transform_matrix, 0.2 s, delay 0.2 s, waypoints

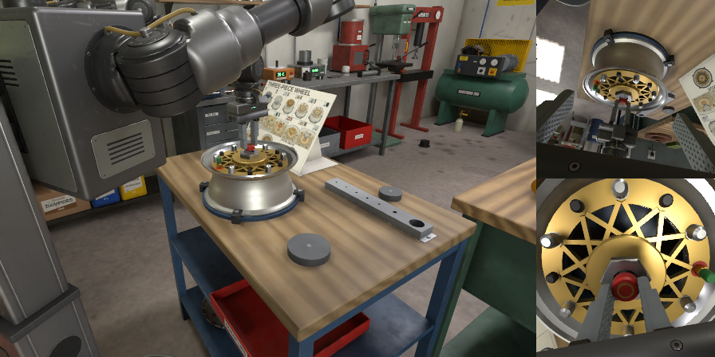R 461 -166 173, 0 0 -100, -94 33 0, 28. L 536 110 306, -21 -60 -77, 94 -33 0, 110. Base. Camera -295 -621 477, 80 42 -43, 46 -89 -1
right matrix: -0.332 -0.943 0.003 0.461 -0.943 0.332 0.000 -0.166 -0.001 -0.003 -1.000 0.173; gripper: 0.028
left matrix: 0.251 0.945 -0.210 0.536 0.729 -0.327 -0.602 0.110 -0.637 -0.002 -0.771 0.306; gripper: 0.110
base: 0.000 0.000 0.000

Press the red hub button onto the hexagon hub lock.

right matrix: -0.328 -0.945 -0.003 0.461 -0.945 0.328 0.003 -0.166 -0.002 0.004 -1.000 0.166; gripper: 0.000
left matrix: 0.256 0.943 -0.213 0.535 0.727 -0.333 -0.601 0.110 -0.637 -0.001 -0.770 0.307
base: 0.000 0.000 0.001
